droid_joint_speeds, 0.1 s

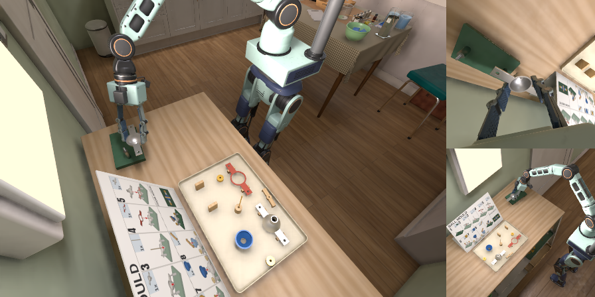R joints 16 55 26 76 -1 36 -52, 704 86 134, 26 33 -90, -76 65 2, 56. Torso joints 449. Base. Camera 698 635 695, -33 -49 -80, -85 53 3

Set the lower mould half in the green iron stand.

[0.18, 0.30, 0.01, -0.56, -0.02, 0.35, -0.25, 0.67, 0.000, 0.000, 0.000, 0.00]
